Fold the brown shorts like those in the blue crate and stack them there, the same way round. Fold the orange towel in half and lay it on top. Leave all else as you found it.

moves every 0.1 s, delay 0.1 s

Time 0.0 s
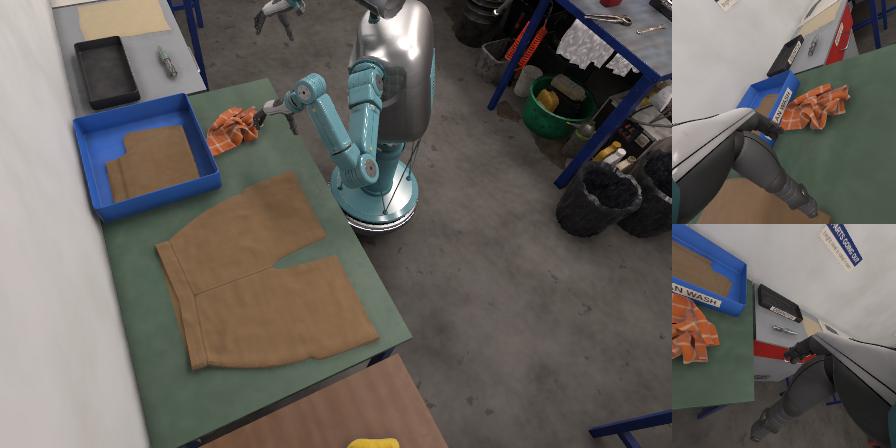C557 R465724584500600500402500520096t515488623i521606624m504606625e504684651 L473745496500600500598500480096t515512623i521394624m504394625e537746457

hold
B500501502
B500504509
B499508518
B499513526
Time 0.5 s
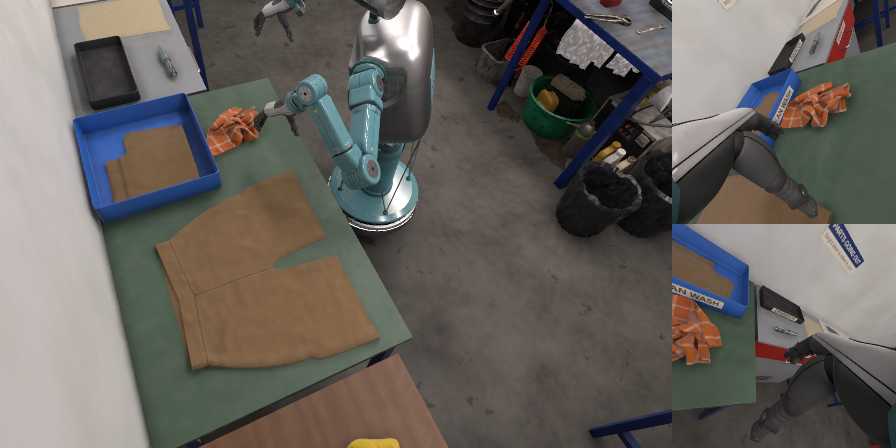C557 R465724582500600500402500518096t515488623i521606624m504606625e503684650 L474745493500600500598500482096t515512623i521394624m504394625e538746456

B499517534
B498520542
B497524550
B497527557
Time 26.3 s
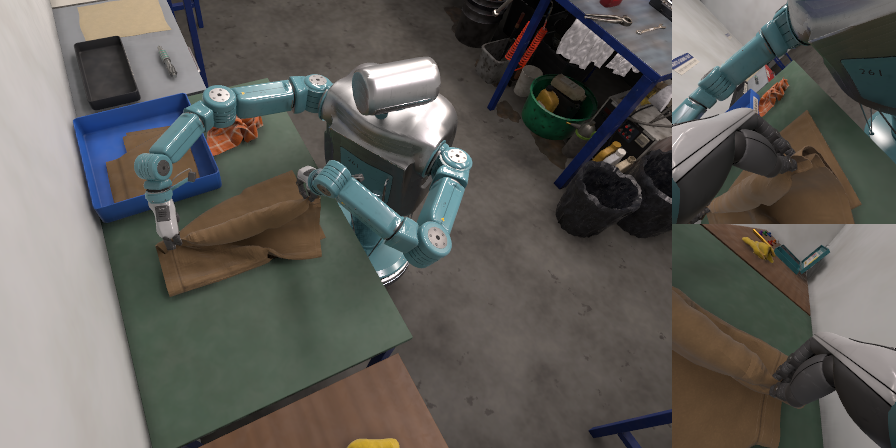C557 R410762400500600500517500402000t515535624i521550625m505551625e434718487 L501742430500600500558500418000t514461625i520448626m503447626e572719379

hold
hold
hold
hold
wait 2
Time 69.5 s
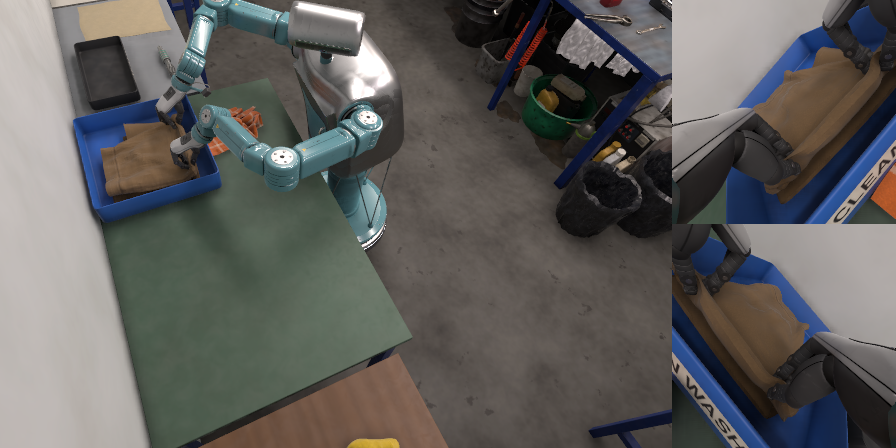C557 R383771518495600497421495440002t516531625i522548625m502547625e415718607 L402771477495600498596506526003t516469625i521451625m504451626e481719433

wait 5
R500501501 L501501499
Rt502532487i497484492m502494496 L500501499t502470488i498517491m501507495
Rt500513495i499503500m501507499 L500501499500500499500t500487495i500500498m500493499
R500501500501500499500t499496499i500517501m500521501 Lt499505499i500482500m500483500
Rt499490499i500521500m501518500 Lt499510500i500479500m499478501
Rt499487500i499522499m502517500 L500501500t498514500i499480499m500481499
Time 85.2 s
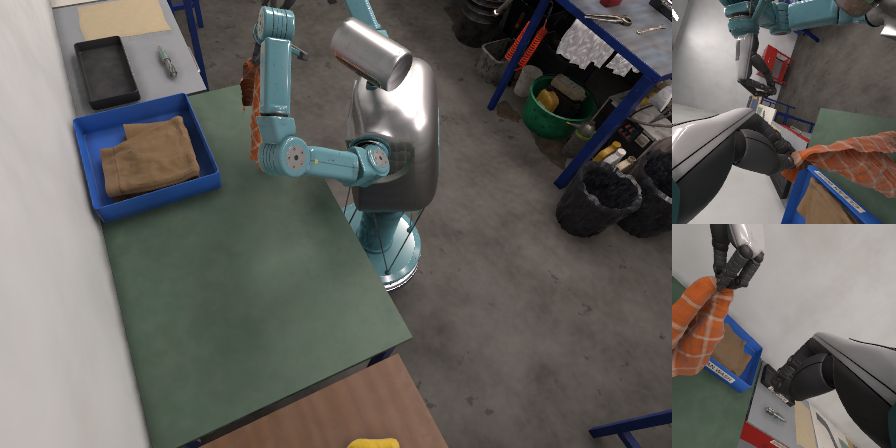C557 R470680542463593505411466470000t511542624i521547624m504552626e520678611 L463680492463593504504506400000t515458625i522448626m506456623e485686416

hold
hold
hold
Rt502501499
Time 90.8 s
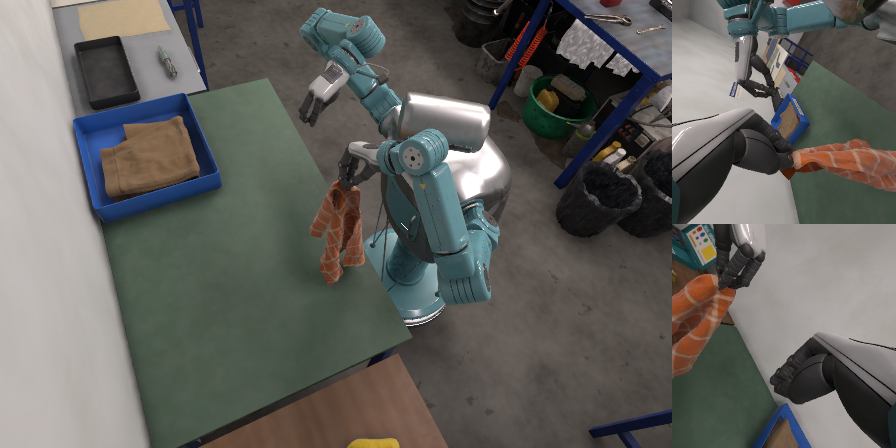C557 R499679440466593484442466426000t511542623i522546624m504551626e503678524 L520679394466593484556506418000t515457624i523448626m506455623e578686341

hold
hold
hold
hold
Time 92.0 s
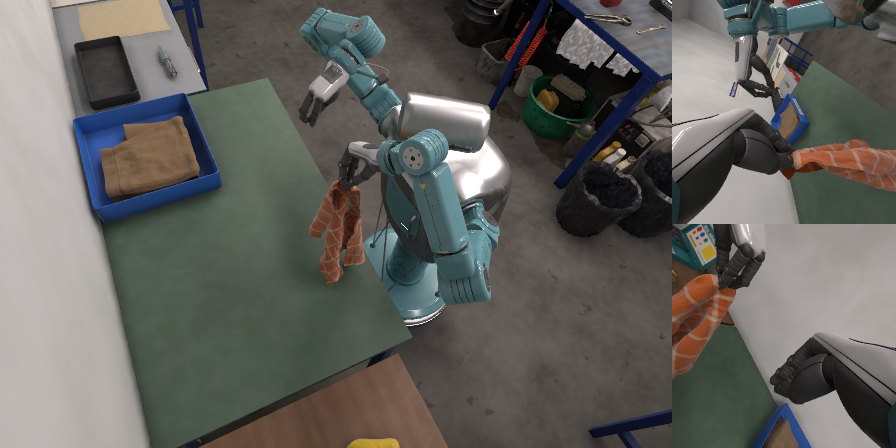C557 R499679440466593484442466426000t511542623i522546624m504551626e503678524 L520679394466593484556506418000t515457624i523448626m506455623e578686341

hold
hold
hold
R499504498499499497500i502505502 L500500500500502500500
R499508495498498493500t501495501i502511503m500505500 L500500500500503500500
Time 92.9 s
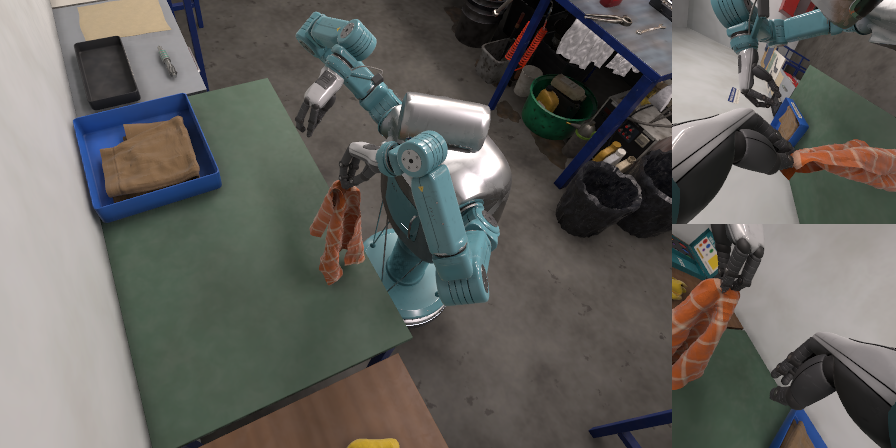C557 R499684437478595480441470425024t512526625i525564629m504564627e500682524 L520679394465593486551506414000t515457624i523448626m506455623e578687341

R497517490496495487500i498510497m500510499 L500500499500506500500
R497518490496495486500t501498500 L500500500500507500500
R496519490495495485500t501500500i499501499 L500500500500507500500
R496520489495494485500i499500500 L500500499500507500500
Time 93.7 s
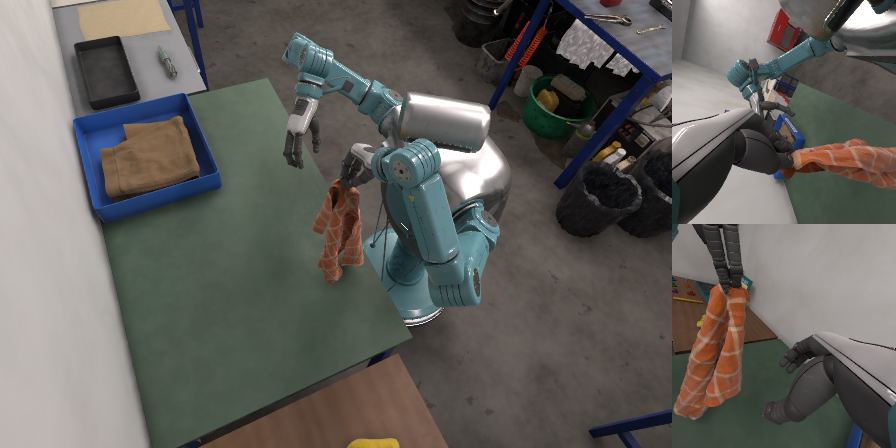C557 R498699428522592468445485418059t514510624i521584626m504583625e490698524 L520679394463593493533506406000t515457624i523448626m506455623e575690341

R496522488495494484500 L500500500500508500500
R497522488495494484500 L500499499500508500500
R497522488495494484500 L500500499500507500500
R497522488495494485500 L500500500500507499500
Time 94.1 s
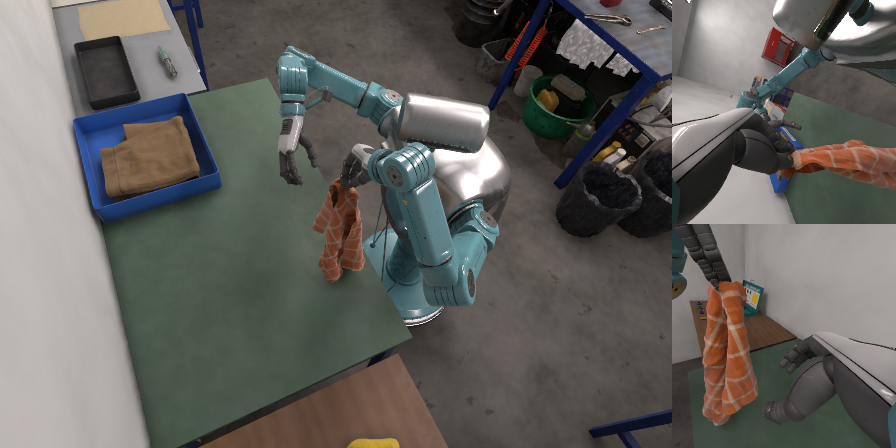C557 R497708422546582465449492414058t514510624i521583625m504583625e487708523 L520679394462592498521506403000t515456624i523448626m506455623e572691342

R496521488495495486500 L500500500500507499500
R497520489496495486500 L500500500500507500500e498500501
R497519489496495487500 L500500499500507500500
R498519490496495488500 L500500499500506500500
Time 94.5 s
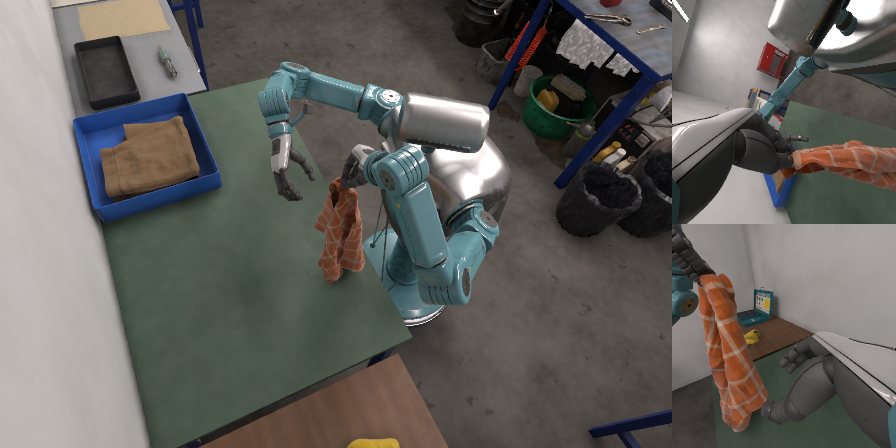C557 R497717417565568465455497411058t514510624i521583625m504583625e484719520 L520679394463593502511506401000t515456624i523448626m506455623e571692343

R498518491496496488500 L500501500500506500500
R498516491497496489500 L500500500500505500500
R499513492497496491500 L500499500500505500500
R499511494498497492500 L500500500500504500500
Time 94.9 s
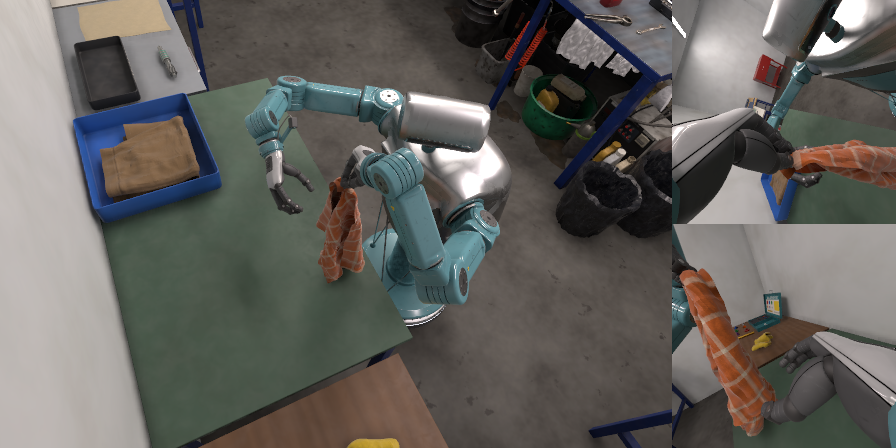C557 R496724413578553467461499408058t514510624i521583625m504583625e483729516 L520680394463593505503506400000t515456624i523448626m506455623e569692343

R499507497
hold
R500500500499500500500
hold
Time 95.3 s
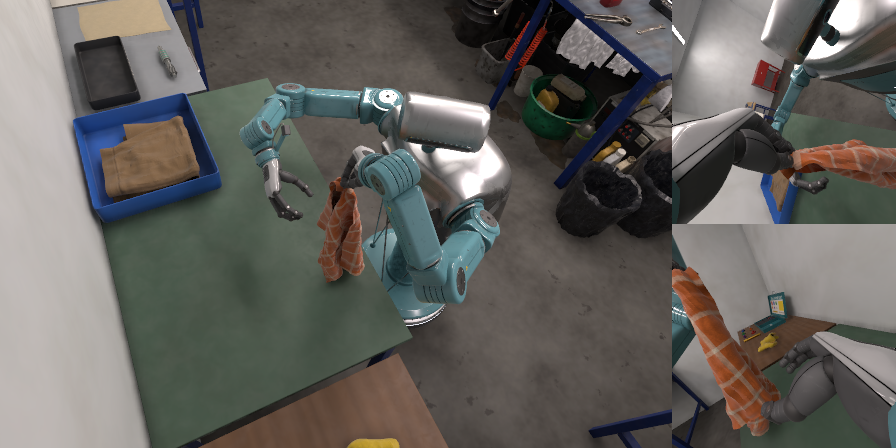C557 R496726412582547468463500407058t514510624i521583625m504583625e483733514 L520680394463593506499506400000t515456624i523448626m506455623e568692344

hold
hold
hold
hold
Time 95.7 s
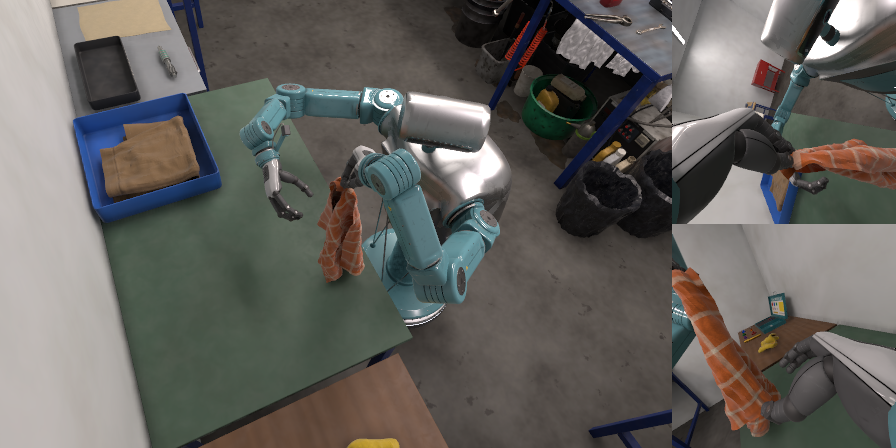C557 R496726412582547468464500407058t514510624i521583625m504583625e483733514 L520680394463593506499506400000t515456624i523448626m506455623e568692344

hold
hold
hold
hold
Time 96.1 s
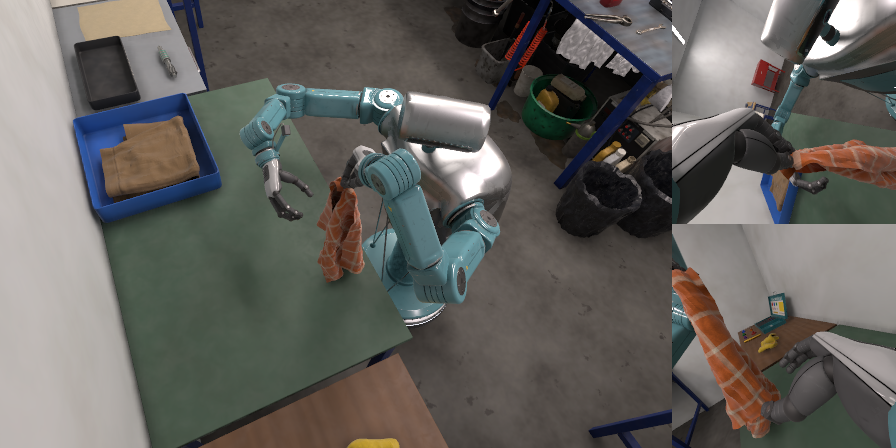C557 R496726412582547468464500407058t514510624i521583625m504583625e483733514 L520680394463593506499506400000t515456624i523448626m506455623e568692344

R501501498500498500500t501503500i500498500m500498500
R503502496500496500500t501504500m500499500
R504503495500495500500t501511500i500493500m500496500
R506504495500495500500t500501500i500499500m500499500
R507506494500494500500t500508500i500495500m500496500
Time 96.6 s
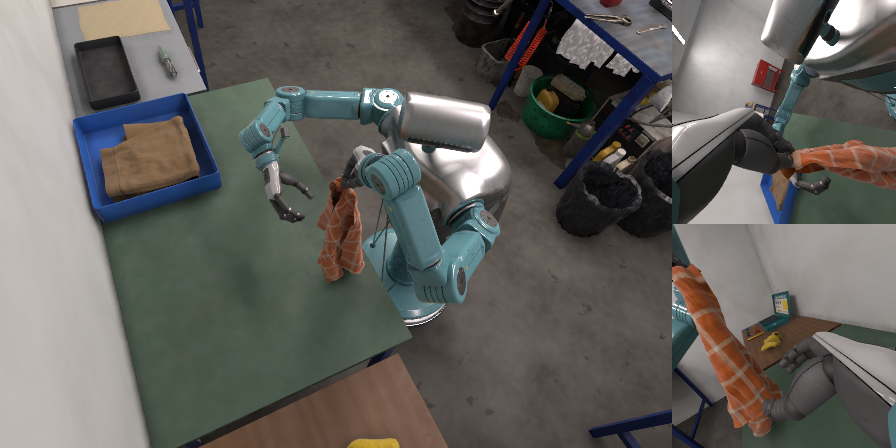C557 R497727410584547471468500405052t515514624i521580625m504582625e483734512 L520680394463593506499506400000t515456624i523448626m506455623e568692344

R509507494500494500500t500497500i500501500m500499500
R510507495500495500500
R512507496501496500500
R513507496e500500498
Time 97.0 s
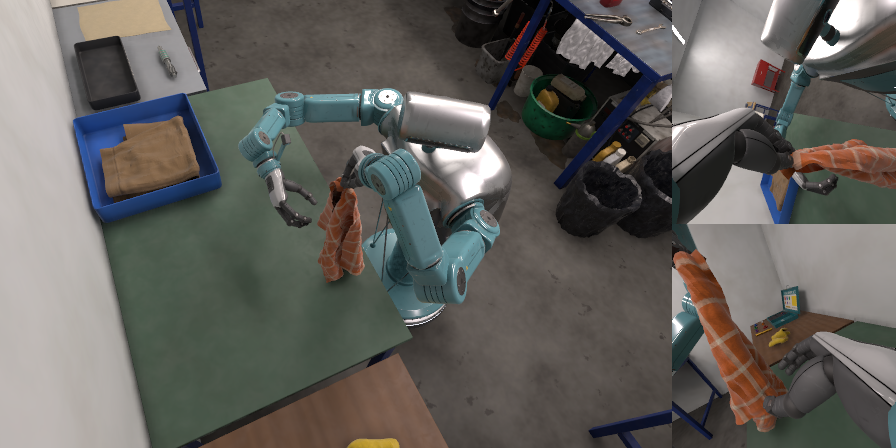C557 R501730409586547478476500403048t515516624i521578625m504579625e483736507 L520680394463593506499506400000t515456624i523448626m506455623e568692344

R513508496500499500500e500501501
R513507497
R511506498
R507503498
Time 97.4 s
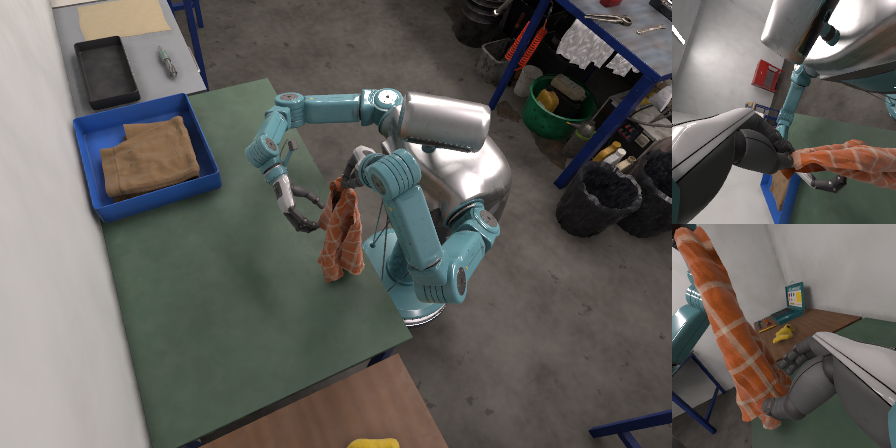C557 R506733407586547481478500402050t515515624i521579625m504579625e483736507 L520680394463593506499506400000t515456624i523448626m506455623e568692344

hold
R500500500
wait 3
Rt500505500i500495500m500495500
hold
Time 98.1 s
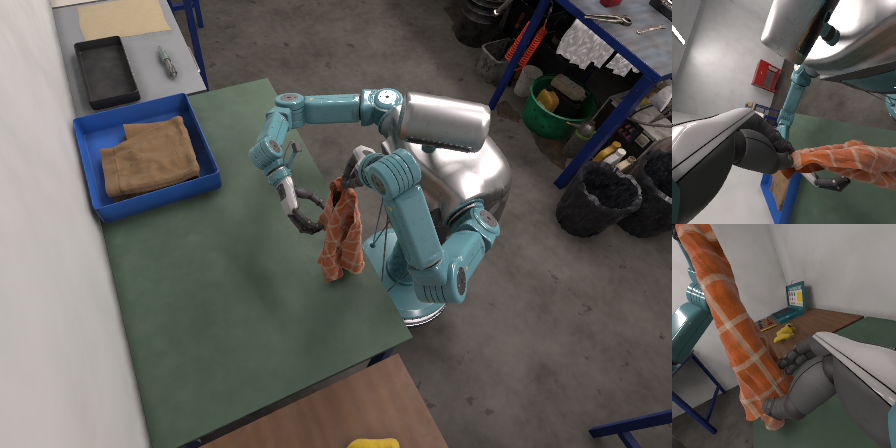C557 R508734407586547480478500402050t515515624i521579625m504579625e483737507 L520680394463593506499506400000t515456624i523448626m506455623e568692344

Ri500495500m500495500
Rt500504500i500495500m500495500
Rt500504500i500495500m500495500
Ri500495500m500495500
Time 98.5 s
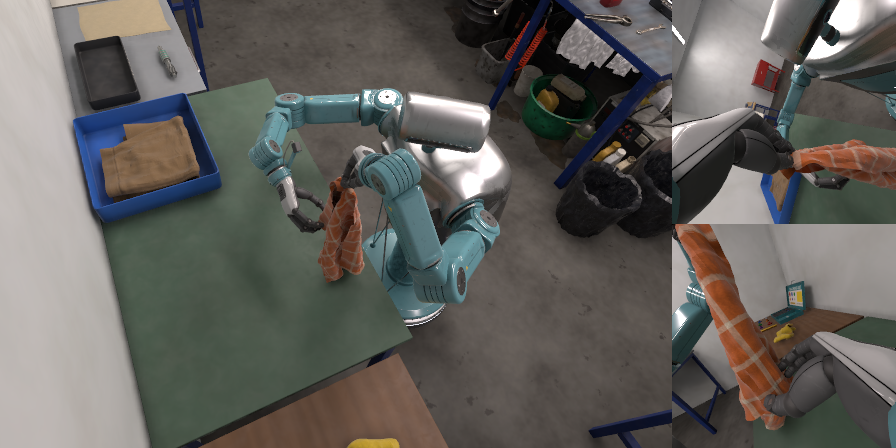C557 R508734407586547480478500402038t515520624i521572625m504573625e483737507 L520680394463593506499506400000t515456624i523448626m506455623e568692344

Rt500503500i500495500m500495500
Rt500503500i500495500m500495500
Rt500503500i500495500m500495500
Rt500504500i500495500m500495500
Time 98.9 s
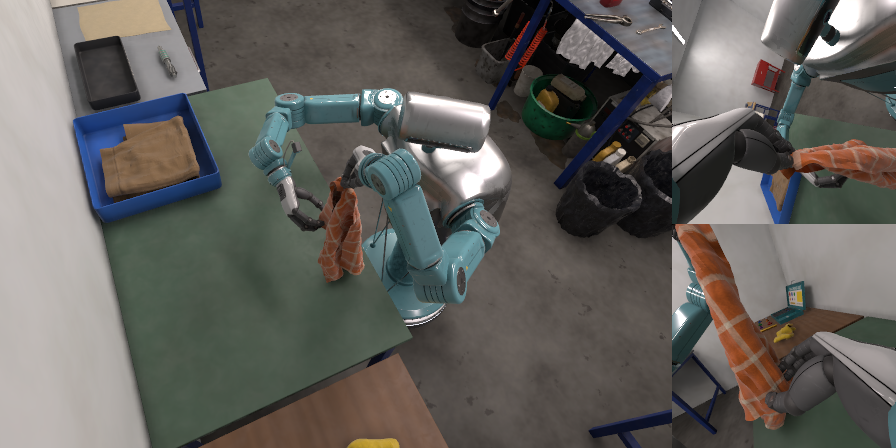C557 R508734407586547480478500402028t516524624i521566625m504567625e483737507 L520680394463593506499506400000t515456624i523448626m506455623e568692344

Rt500504500i500495500m500495500
Rt500504500i500495500m500495500
Rt499504500i500494500m500495500
Rt499504500i500494500m500495500
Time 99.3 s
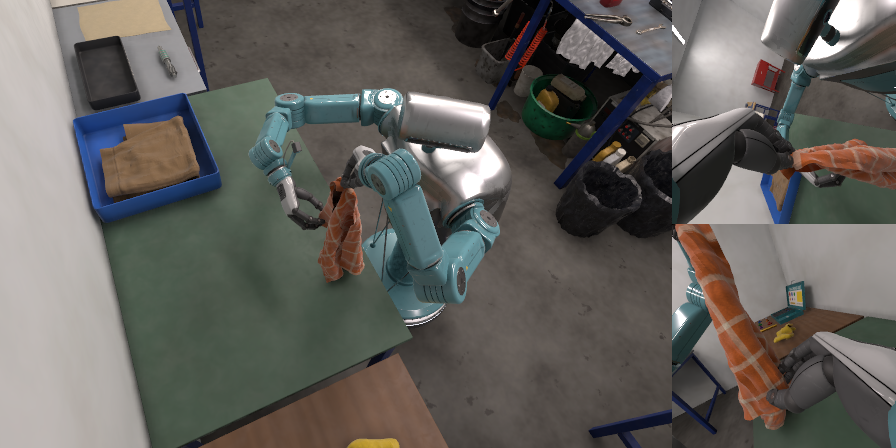C557 R508734407586547480478500402018t516528624i521560626m504561625e483737507 L520680394463593506499506400000t515456624i523448626m506455623e568692344

Rt500504500i500494500m500495500
Rt500504500i500494500m500495500
Rt500504500i500494500m500494500
Rt500504500i500494499m500494500
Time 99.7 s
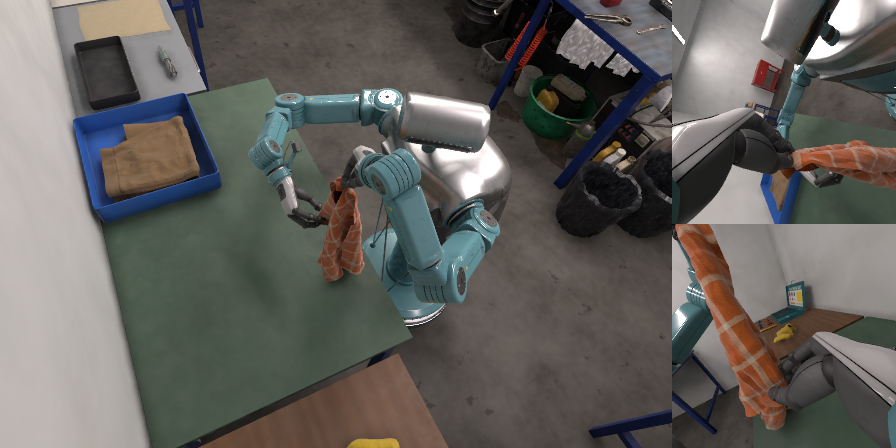C557 R508734407586547480478500402007t515532624i521553626m504555626e483737507 L520680394463593506499506400000t515456624i523448626m506455623e568692344

Rt500505500i500494498m500494499
Rt500505500m500495499
Rt500506500
Rt500503500i500499500m500499500
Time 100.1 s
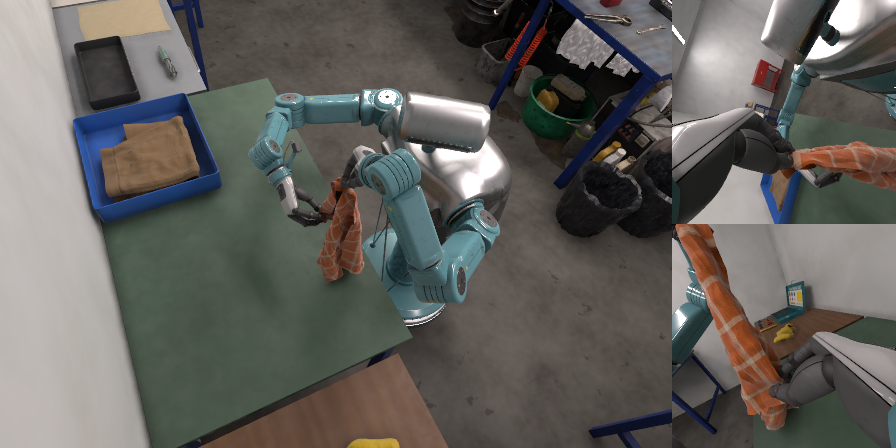C557 R508734407586547480478500402000t515535625i521550625m504549626e483737507 L520680394463593506499506400000t515456624i523448626m506455623e568692344

Rt501515495i499491497m500495498
Rt503527489i498482492m501490495
Rt504535483i497477488m501487493
Ri497477488
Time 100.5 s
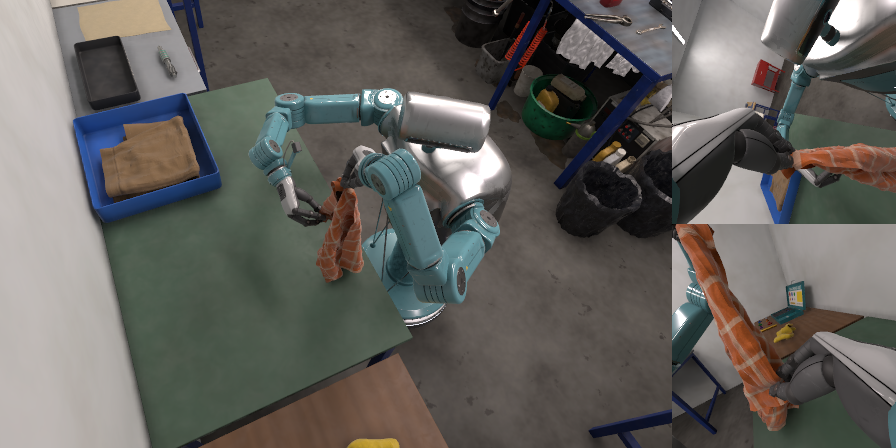C557 R508734407586547480478500402000t515535625i521550625m505548626e483737507 L520680394463593506499506400000t515456624i523448626m506455623e568692344

hold
hold
hold
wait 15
R499498505501502503500 L500500500500499500500
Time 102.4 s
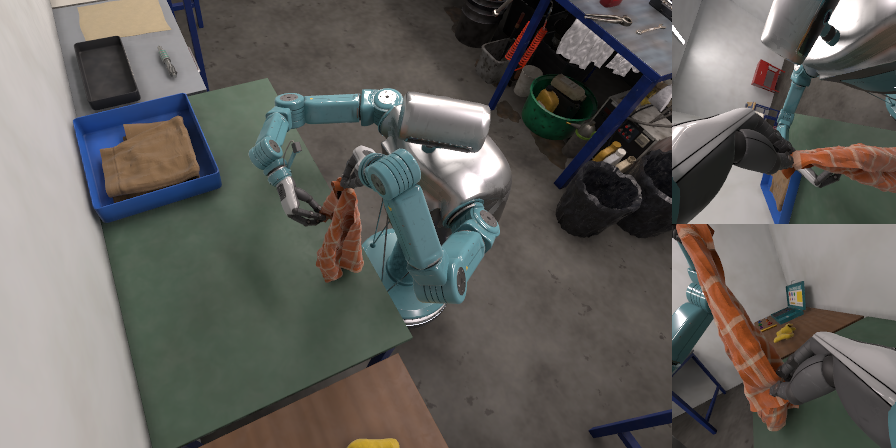C557 R508734407586547480478500402000t515536625i521550625m505548626e483737507 L520680394463593506499506400000t515456624i523448626m506455623e568692344

R497495510501504506500 L500500500500498500500
R496493514502505508500 L501500500500497500500
R496492515502505508500 L501500500500496500500
R496491515503506509500 L500500500500495500500
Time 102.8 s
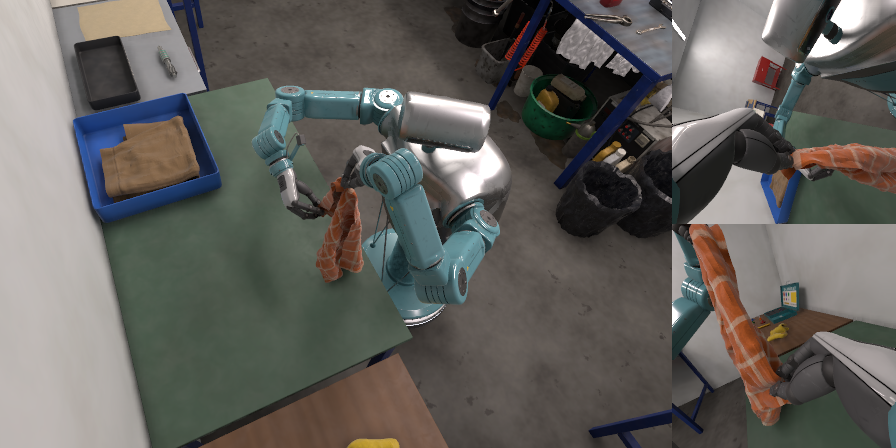C557 R507732411581554477472500404000t515536625i521550625m505548626e483734512 L520680394463593505502506400000t515456624i523448626m506455623e569692343

R496490516503507510500 L500500501500495500500
R496488518503508511500 L500501501500495500500
R495487518503508511500 L501501500500495500500
R495486518503508512500 L501501500500495500500
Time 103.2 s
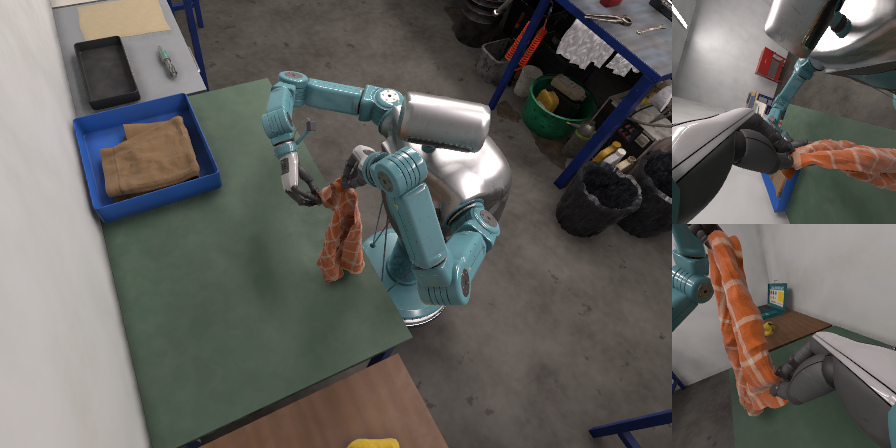C557 R504728418569567471462498407000t515536625i521550625m505547625e484726520 L520680394462593502510506401000t515456624i523448626m506455623e570692343

R496486518504508512500 L500500501500495500500
R497485517504509513500e508475518 L500500501501494500500
R497484517504509513500 L501501501500494500500
R497482516505510512500 L501501500500494500500
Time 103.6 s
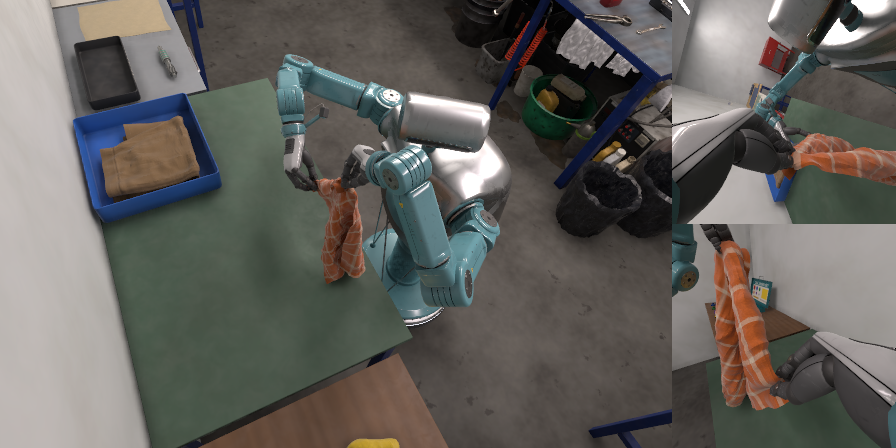C557 R502722425551579467451495413000t515536625i521549625m505547625e486717528 L521680394462593500518507402000t515456624i523448626m506455623e572692342

R497482516507510512500 L500501501500493500500
R498481516507510512500 L500501500500493500500
R498480516507510512500 L501501500500494500500e507496498
R498479514507511512500 L501500501500494500500
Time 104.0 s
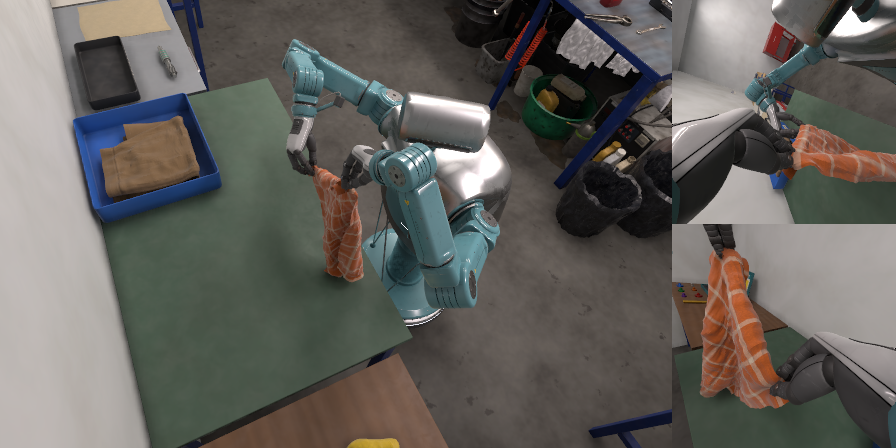C557 R500715432531589468440493420000t515536625i521549625m505547625e489708532 L521681394463593496527506404000t515456624i523448626m506455623e573691341

R498479513507511512500 L500500501500494500500
R500478511507510512500 L500501500500494500500
R501478509507510511500 L500501500500493500500
R501479507507510510500 L500501500500493500500
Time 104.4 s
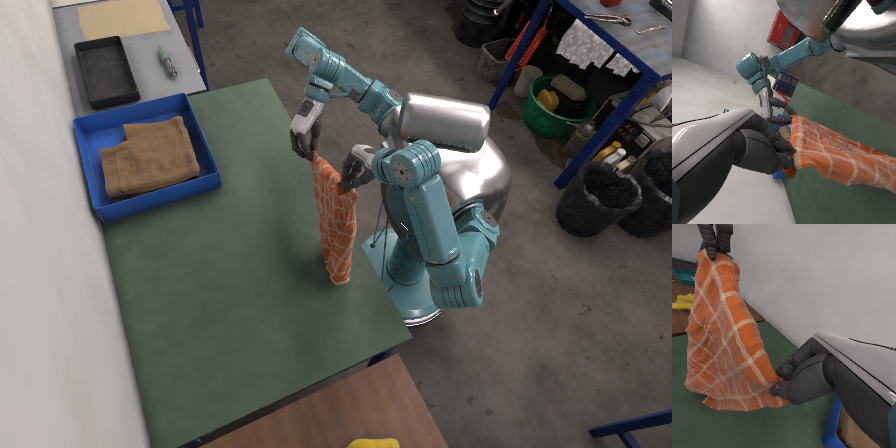C557 R498706438510596474430488430000t515536625i521549625m505547625e493698531 L521681394463593492536506407000t515456624i523448626m506455623e576690340

R502479506508511509500 L501501501500494500500
R502479505508511508500 L501501501500494500500
R502480504508510508500e514473487 L500500500500494500500
R502481504508510508500 L500500500500495500500
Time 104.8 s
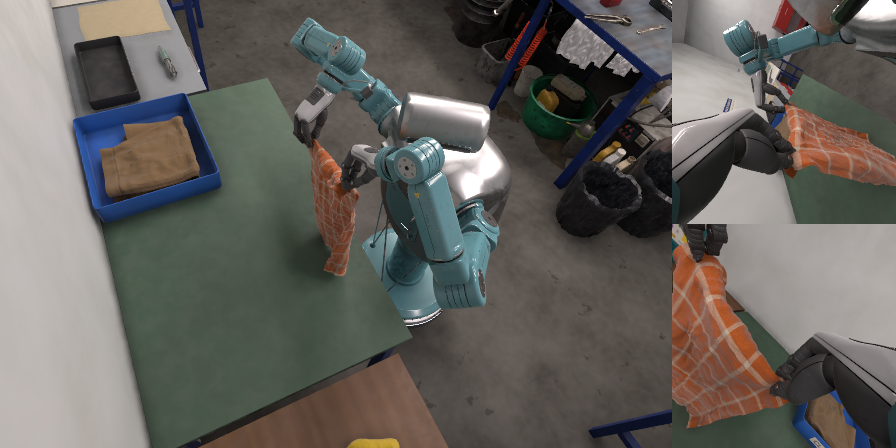C557 R498697440495599484421486440000t515536625i521549625m505547625e497687526 L521681394464593489545506411000t515456624i523448626m506455623e577689340

R502481504507509507500 L500501501500495500500
R501482502507509506500 L500501501500495500500
R501483502506509506500 L500500500500495500500
R501483501506508506500 L501500500500496500500
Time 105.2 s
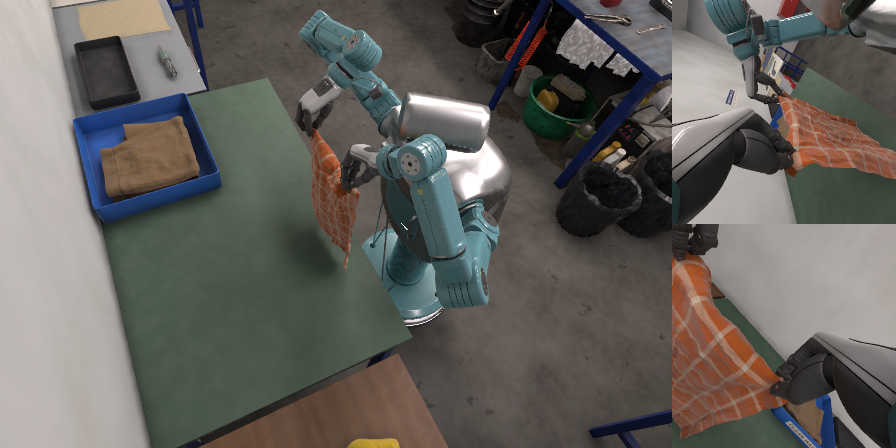C557 R498689442483599496415484450000t515536625i521549625m505547625e503677520 L521682395465593486551506414000t515456624i523448626m506455623e578688340

R501484501506507506500 L501501500500496501500
R501487500505506505500 L500501500500496501500
R501489500504505504500 L500500500500497500500
R500493500502503503500
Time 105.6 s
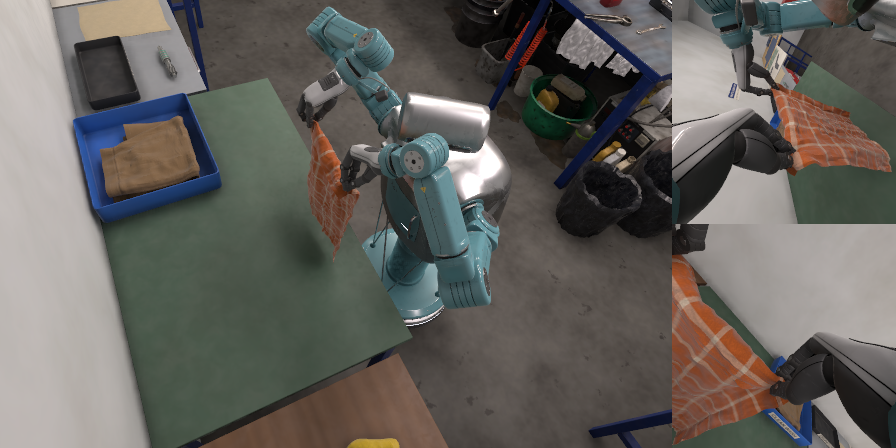C557 R499683443476597505412480457000t515536625i521549625m505547625e508671514 L521682394466593484556507417000t515456624i523448626m506455623e579688340

hold
hold
hold
hold
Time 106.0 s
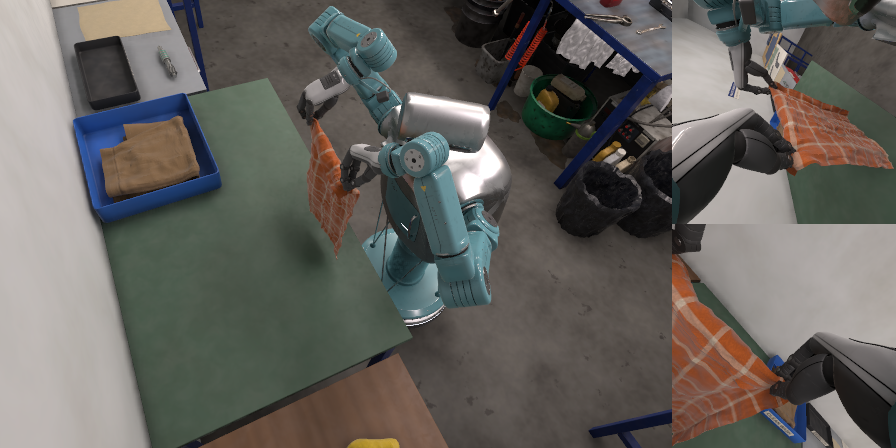C557 R499682443474596507412479458000t515536625i521549625m505547625e510669513 L521682395466593484556506418000t515456624i523448626m506455623e579687340

hold
hold
hold
hold
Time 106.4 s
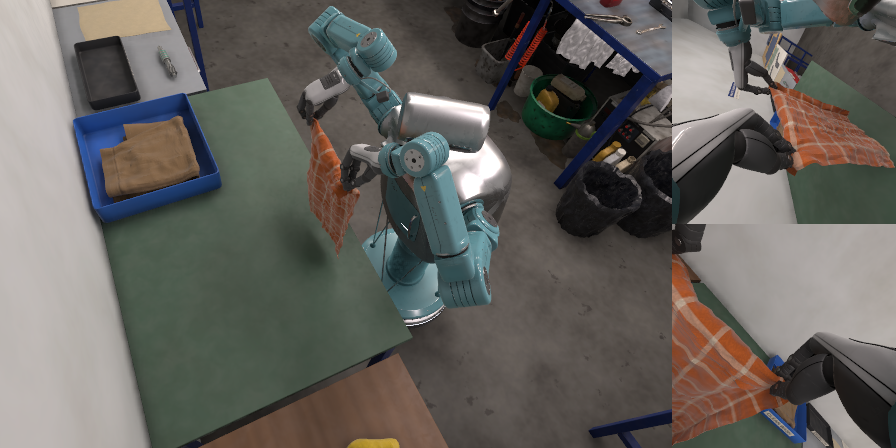C557 R499682443474596507412479458000t515536625i521549625m505547625e510669513 L521682395466593484556506418000t515456624i523448626m506455623e579687340

hold
hold
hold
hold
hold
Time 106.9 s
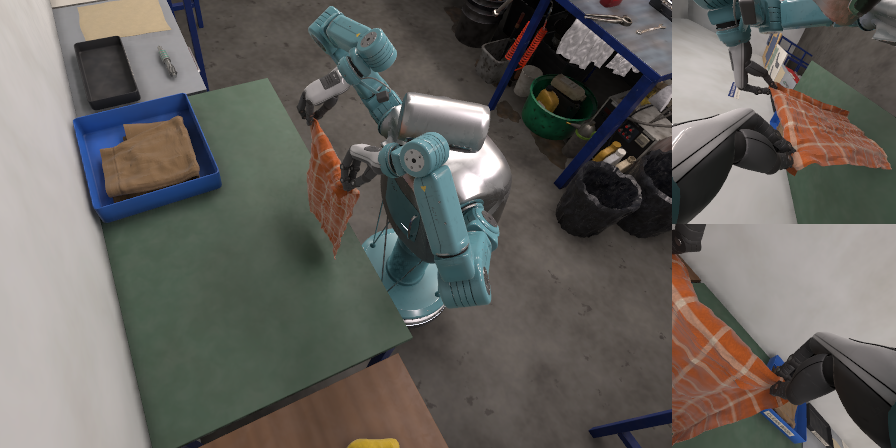C557 R499682443474596507412479458000t515536625i521549625m505547625e510669513 L521682395466593484556506418000t515456624i523448626m506455623e579687340

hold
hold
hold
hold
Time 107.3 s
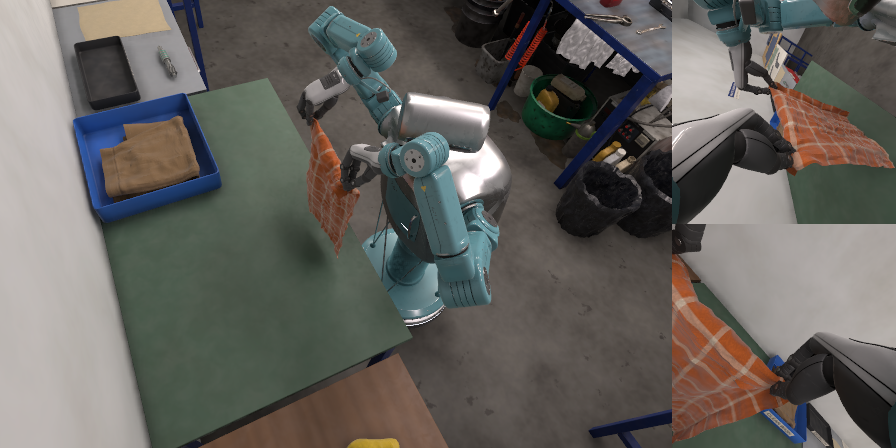C557 R499682443474596507412479458000t515536625i521549625m505547625e510669513 L521682395466593484556506418000t515456624i523448626m506455623e579687340

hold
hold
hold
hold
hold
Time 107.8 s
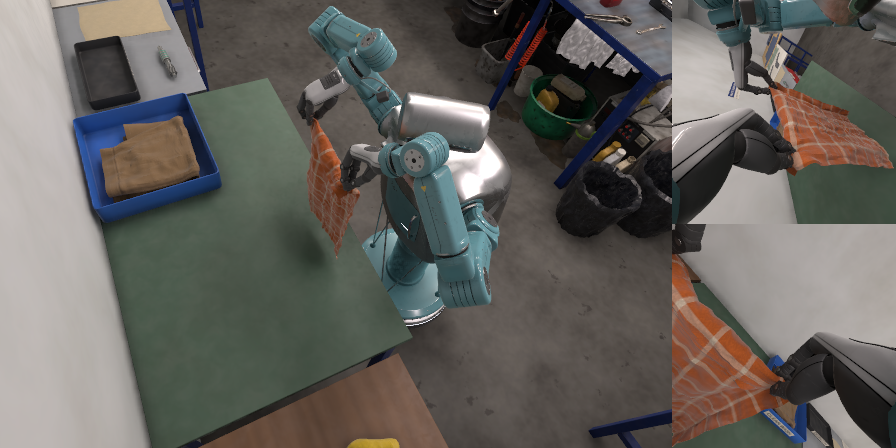C557 R499682443474596507412479458000t515536625i521549625m505547625e510669513 L521682395466593484556506418000t515456624i523448626m506455623e579687340

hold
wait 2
R506505503 L506505502
R511511506 L512511504
R512514507 L513514504
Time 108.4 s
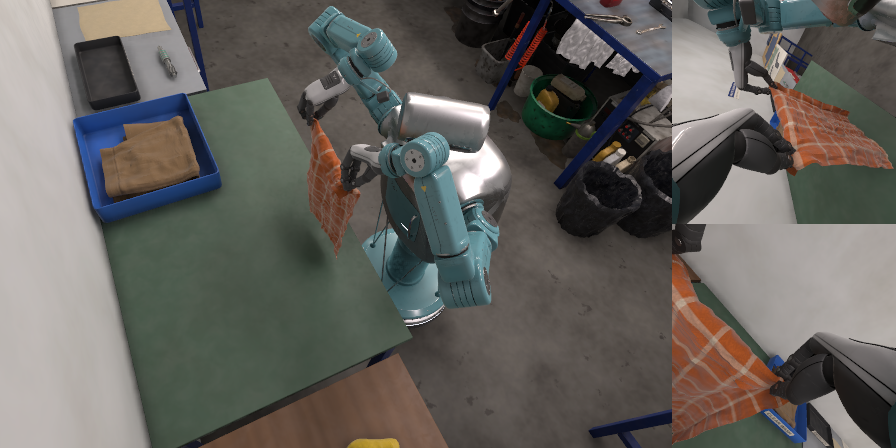C557 R499683443474596507412479458000t515536625i521549625m505547625e509670513 L522682395466593484556506418000t515456624i523448626m506455623e579688340

R509516505 L510516503
R504518502 L505518501
R500520500e496504504 L500520500e506509492
R495522498499500500500 L494522498
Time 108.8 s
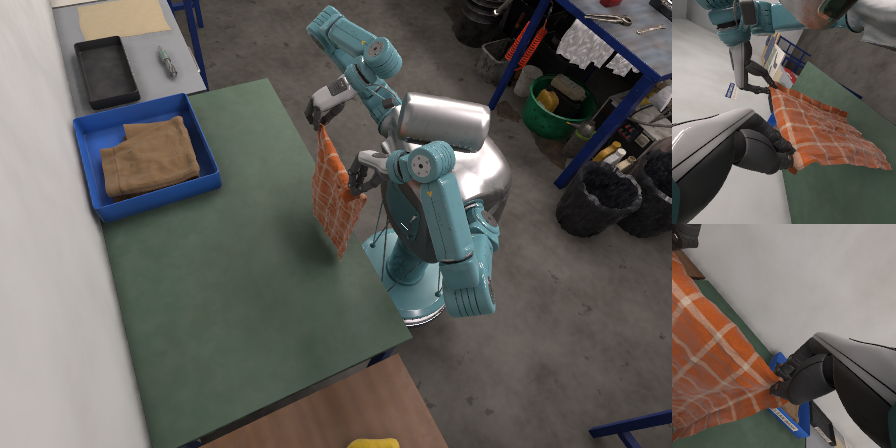C557 R503689446474596506412479458000t515536625i521550625m505547625e508671516 L526689396466593484556506418000t515456624i523448626m506455623e582691336

R491523496499500501500 L491523496
R487524494499500501500 L487524494500500501500
R485523494498500501500 L485523493
R483522493498500501500 L484522492
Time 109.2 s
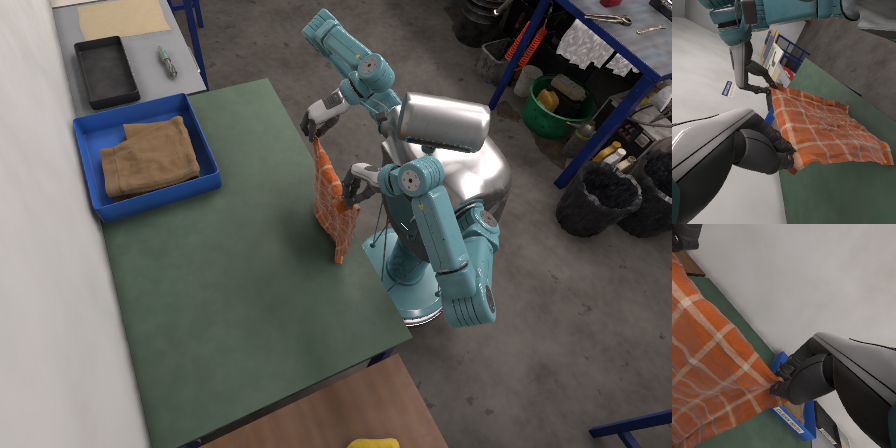C557 R500699444473596505412477458000t515536625i521550625m505547625e505674517 L523699395465592484556507418000t515456624i523448626m506455623e583697333

R482522492498500502500 L482522492
R479522491498499502500 L479522491500500501500
R478522490 L477522490
R476522490498500501500e490512500 L476522489499500501500
